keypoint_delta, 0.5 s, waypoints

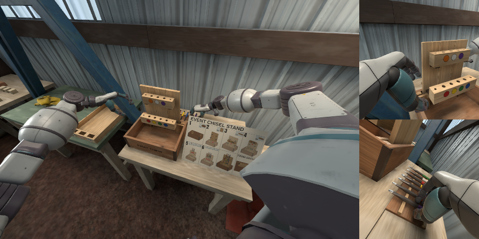R 132 701 748, -24 97 8, -91 -25 32, 18, tips 22 39 153, 30 77 155, 6 77 154. L -337 476 601, 63 77 5, -37 36 -86, 69, tips 21 -13 153, 30 -102 154, 6 -103 154. Base. Head -32 44. Camera 735, 0 69 72, 100 0 0

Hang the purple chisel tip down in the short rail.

R500501500483495506517504495t500504499i500494500m500492500 L500500500498502497502498504t500500500i500500500m500499500 B500500500
